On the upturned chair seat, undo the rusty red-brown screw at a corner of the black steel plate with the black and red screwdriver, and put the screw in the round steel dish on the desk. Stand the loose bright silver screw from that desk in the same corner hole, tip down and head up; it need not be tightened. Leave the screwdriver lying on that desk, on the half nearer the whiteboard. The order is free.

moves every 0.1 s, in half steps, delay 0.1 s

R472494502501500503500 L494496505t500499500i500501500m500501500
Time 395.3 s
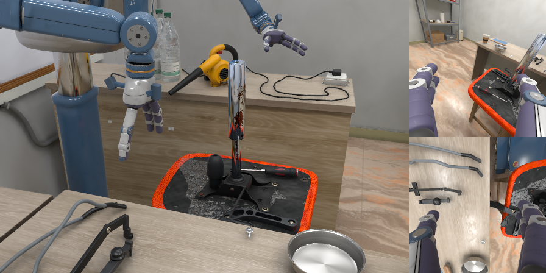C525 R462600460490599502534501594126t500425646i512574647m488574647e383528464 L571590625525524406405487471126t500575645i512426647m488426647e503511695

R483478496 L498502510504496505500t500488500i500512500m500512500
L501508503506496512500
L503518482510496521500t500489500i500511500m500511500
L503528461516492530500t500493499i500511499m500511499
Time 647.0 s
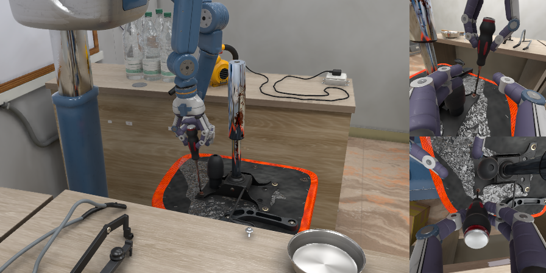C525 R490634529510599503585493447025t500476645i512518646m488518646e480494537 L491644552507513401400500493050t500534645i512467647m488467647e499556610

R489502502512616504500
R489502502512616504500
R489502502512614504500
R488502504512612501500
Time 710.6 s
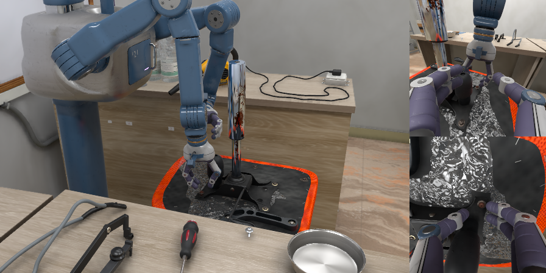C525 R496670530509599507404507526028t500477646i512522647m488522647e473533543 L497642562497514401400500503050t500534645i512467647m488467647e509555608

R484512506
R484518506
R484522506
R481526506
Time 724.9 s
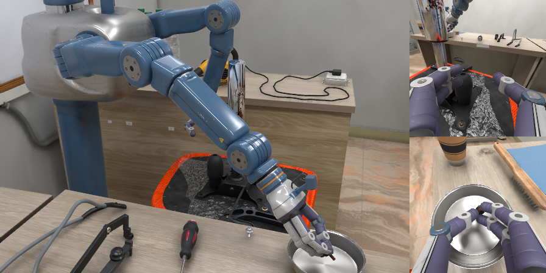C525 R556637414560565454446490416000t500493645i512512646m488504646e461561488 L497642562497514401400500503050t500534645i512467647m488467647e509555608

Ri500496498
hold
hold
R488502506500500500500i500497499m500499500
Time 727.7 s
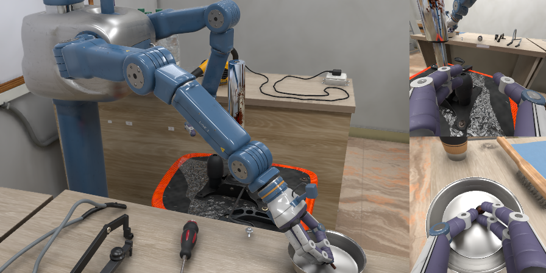C525 R557642414560565453446490416003t500490645i512515647m488506646e462566489 L497642562497514401400500503050t500534645i512467647m488467647e509555609

Ri500504500m500512501
Rt500493501i500501500
hold
hold
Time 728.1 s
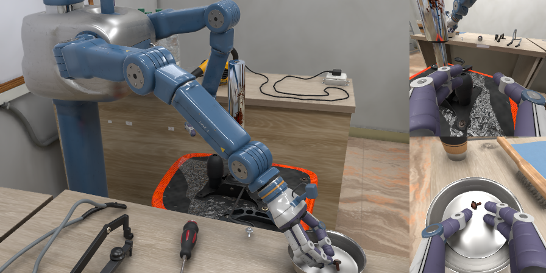C525 R557642414560565453446490416019t500482646i512519647m488517646e462566489 L497642562497514401400500503050t500534645i512467647m488467647e509555609

hold
hold
hold
hold
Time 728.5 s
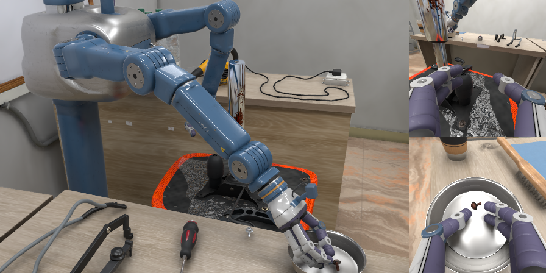C525 R557642414560565453446490416020t500481646i512518647m488518646e462566489 L497642562497514401400500503050t500534645i512467647m488467647e509555609

hold
hold
R484496509
R484488509502502501500
R483470507504504501500
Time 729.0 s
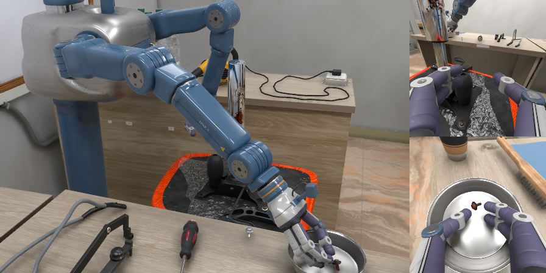C525 R557641414560565453446490416020t500481646i512518647m488518646e462565489 L497642562497514401400500503050t500534645i512467647m488467647e509555609

R480456511508506503500t500498500i500502500m500502500
R475446515515510503500
R467450519521518505500m500502500
R462456520531526504500
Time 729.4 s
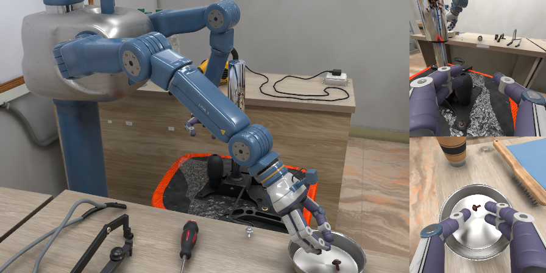C525 R555633416557569456442496418023t500479646i512520647m488519646e461558488 L497642562497514401400500503050t500534645i512467647m488467647e509555609

R456468521538534505500
R451486525543542505500
R448498530544546506500
R446504533545548509500
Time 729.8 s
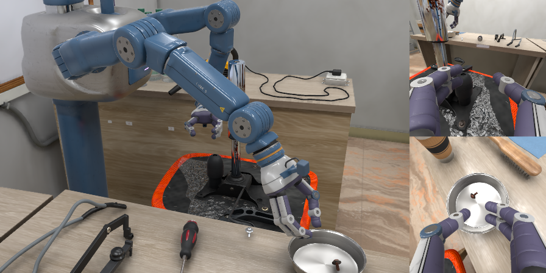C525 R547629421543583466421516441024t500479646i512520647m488520647e458549489 L497642562497514401400500503050t500534645i512467647m488467647e509555609

R444502535545548509500
R439502538542552512500
R439502543541552514500
R439500546540552516500
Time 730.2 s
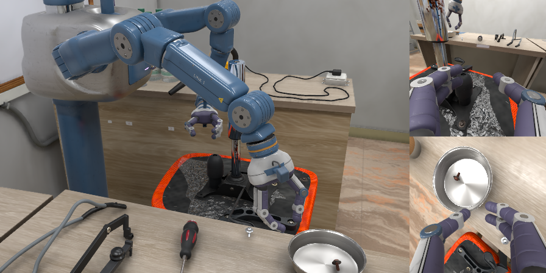C525 R537629428527594481405523479024t500479646i512520647m488520647e457547488 L497642562497514401400500503050t500534645i512467647m488467647e509555609

R438502547538552519500
R438508547535548519500
R442514545532546520500
R451522539526538518500
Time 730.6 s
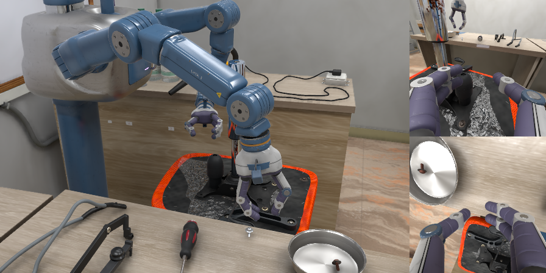C525 R527630437512599498402512518024t500479646i512520647m488520647e456547488 L497642562497514401400500503050t500534645i512467647m488467647e509555609

R461528531520526514500
R471532521512514508500
R478532514505508503500
R484524509
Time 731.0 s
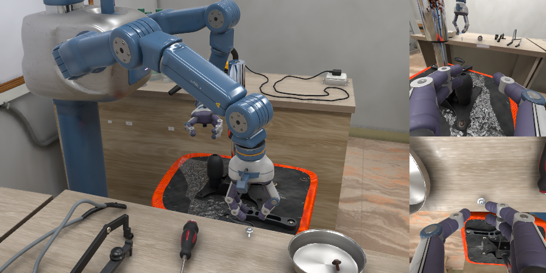C525 R523636441506600507405504531024t500479646i512520647m488520647e457550487 L497642562497514401400500503050t500534645i512467647m488467647e509555609

R488512504
R489504502
hold
hold
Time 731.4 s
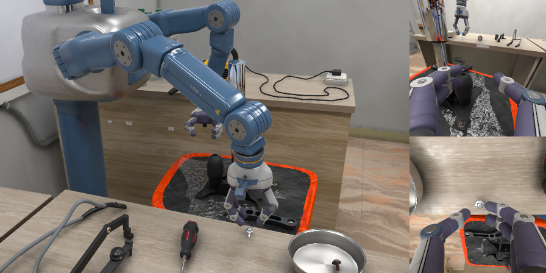C525 R523639441506600507405504531024t500479646i512520647m488520647e457551487 L497642562497514401400500503050t500534645i512467647m488467647e509555609

hold
R489500505t500501500i500499500m500499500
R488506504
R487512505
R487516505498500499500
R488516504
